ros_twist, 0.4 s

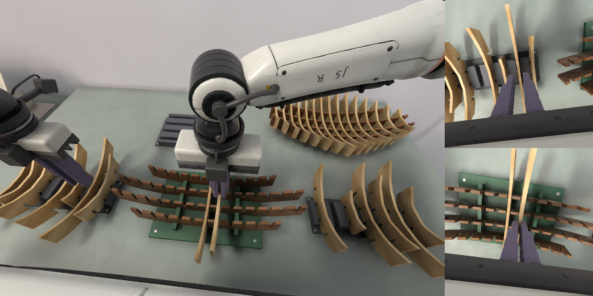R 325 29 92, 0 0 -100, 0 -100 0, 5. L 324 358 88, 0 0 -100, 0 -100 0, 17. Base. Camera 145 7 468, 62 6 -78, 9 -100 0

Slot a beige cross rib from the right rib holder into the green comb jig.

right_twist: {linear: {x: 0.000, y: -0.001, z: -0.062}, angular: {x: 0.00, y: 0.00, z: 0.00}}
right_gripper: {position: 0.000}
left_twist: {linear: {x: 0.000, y: 0.000, z: -0.045}, angular: {x: 0.00, y: 0.00, z: 0.00}}
left_gripper: {position: 0.017}
cmd_vel: {linear: {x: 0.000, y: 0.000}, angular: {z: 0.000}}
